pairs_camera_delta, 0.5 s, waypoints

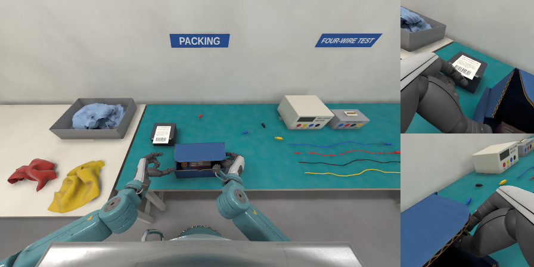R 100 91 568, -39 -24 89, 88 -36 29, 0, tips 16 37 124, 17 53 126, 7 44 66. L -139 112 532, 66 -9 75, 65 58 -50, 49, tips 15 -3 124, 15 -90 125, 6 -44 74. Base. Head 0 50. Camera 615, 0 -64 -77

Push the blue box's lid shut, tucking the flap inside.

R: position x=+0 y=+0 z=+1 rotation rx=-0.1 ry=-0.2 rz=-0.1 grip=+1 thumb thumb_x=+0 thumb_y=+5 thumb_z=-2 index index_x=+1 index_y=-7 index_z=-2 middle middle_x=+0 middle_y=+0 middle_z=+0 | L: position x=+20 y=-76 z=-38 rotation rx=-1.4 ry=+22.8 rz=+15.6 grip=-1 thumb thumb_x=+0 thumb_y=+0 thumb_z=+0 index index_x=+0 index_y=+0 index_z=+0 middle middle_x=+0 middle_y=+0 middle_z=+0 | base forward=+0 left=+0 turn_left=+0.0
